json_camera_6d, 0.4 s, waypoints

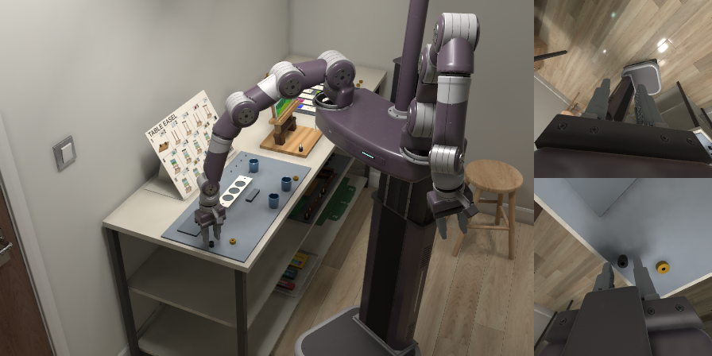R -190 205 1965, -1 83 55, 81 -32 49, 34. L 456 126 1407, 26 76 60, -96 28 6, 40. Base. Camera 2112, 0 -83 -56
{"right": {"position": [-0.190, 0.205, 1.965], "rotation": [-0.586, -0.453, 0.671, 0.810, -0.319, 0.492], "gripper": 0.034}, "left": {"position": [0.456, 0.126, 1.407], "rotation": [0.124, 0.589, -0.799, -0.958, 0.280, 0.057], "gripper": 0.040}, "base": [0.000, 0.000, 0.000]}

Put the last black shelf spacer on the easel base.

{"right": {"position": [-0.191, 0.221, 1.976], "rotation": [-0.586, -0.454, 0.671, 0.810, -0.316, 0.493], "gripper": 0.034}, "left": {"position": [0.456, 0.126, 1.407], "rotation": [0.124, 0.588, -0.799, -0.958, 0.280, 0.057], "gripper": 0.040}, "base": [0.000, 0.000, 0.000]}
